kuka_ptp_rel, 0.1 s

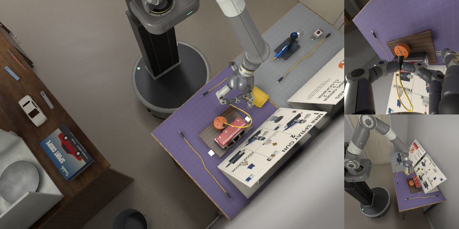R joints -12 33 2 108 -60 55 -38, 608 -13 160, 15 -49 -86, 35 84 -42, 4, tips 0 -17 158, 30 97 175, 0 10 161, -30 96 175. Torso joints 841. Base. Camera 903 -377 1388, -30 10 -95, 56 82 -9

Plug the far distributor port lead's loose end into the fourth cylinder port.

PTP_REL {A1 -2.76, A2 0.64, A3 -3.04, A4 1.20, A5 -5.39, A6 -2.73, A7 10.15}
GRIP(0.0)
SET_thumb({thumb_x 0.0, thumb_y 1.1, thumb_z -0.9})
SET_middle({middle_x 0.0, middle_y -1.0, middle_z -1.0})
